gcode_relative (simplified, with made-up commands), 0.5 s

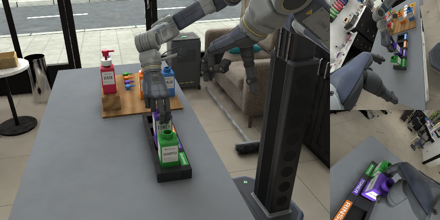R 478 189 148, 0 0 -100, 6 100 0, 50, tips 15 14 124, 24 80 125, 6 79 125, -10 43 56, -22 42 51. L 381 448 351, 0 0 -100, -48 87 0, 96, tips 15 12 123, 23 -106 124, 6 -106 125, -10 -40 66, -21 -39 60. Base. Camera 683 1043 627, -22 -86 -46, -96 26 -3

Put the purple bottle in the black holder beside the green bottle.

T1 G91 G1 X0.2 Y0.9 Z-26.0 A0.1 B-0.5 C0.0 S35.5
T1 M100 (thumb) -1.7 0.1 0.8
